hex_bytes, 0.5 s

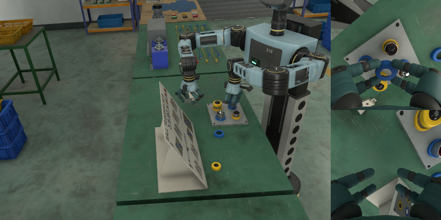R 77 803 1256, 0 100 0, 82 0 -58, 40, tips 19 -28 112, 19 28 112, -19 27 112, -19 -27 112. L 294 818 1238, 0 100 -1, -52 -1 -85, 17, tips 19 17 107, 19 -16 108, -19 -16 108, -19 17 108. Base. Camera 889, -3 56 83, 100 6 0

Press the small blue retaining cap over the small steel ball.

8057F8801800800800A3F8008008008008008008008008008008008007495E88C08017FA774FC6800800800800800800800800800800800800800800800
